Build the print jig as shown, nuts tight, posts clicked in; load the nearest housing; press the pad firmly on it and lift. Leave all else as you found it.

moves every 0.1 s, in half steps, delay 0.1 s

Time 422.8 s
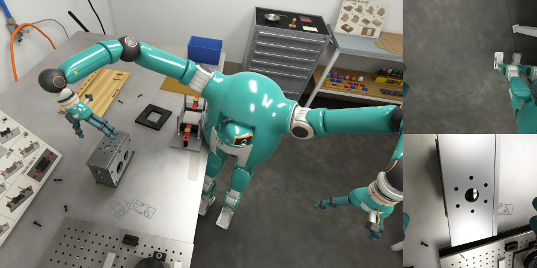C549 R416668387530595494593469481126t500426646i512573647m488573647e439617453 L616657311500600500413500550126t500575645i512426647m488426647e664608368

done
